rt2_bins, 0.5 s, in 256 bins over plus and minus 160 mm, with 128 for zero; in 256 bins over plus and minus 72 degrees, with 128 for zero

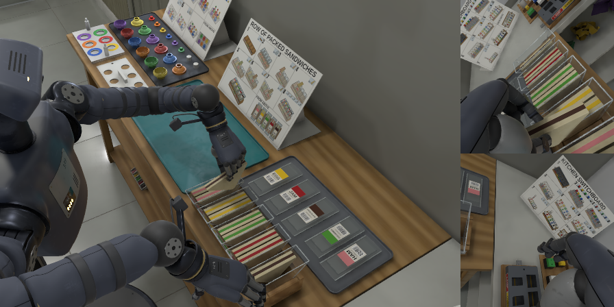R 493 -275 303, 0 0 -100, 100 0 0, 96, tips 15 -12 123, 21 106 124, 4 106 125, -13 107 122, -28 104 102. L 492 151 180, 7 5 -100, -50 86 1, 7, tips 16 -31 124, 16 -61 125, 7 -45 63, -10 -43 56, -22 -42 51. Base. Camera 492 -704 1111, 1 71 -71, 100 -1 0

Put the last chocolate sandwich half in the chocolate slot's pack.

0 128 128 128 128 128 128 0 128 128 128 128 128 128 128 128 128 128 128 128 128 128 128 169 44 137 121 140 127 255 128 128 128 128 128 128 128 128 128 128 128 128 128 128 128 128 128 128
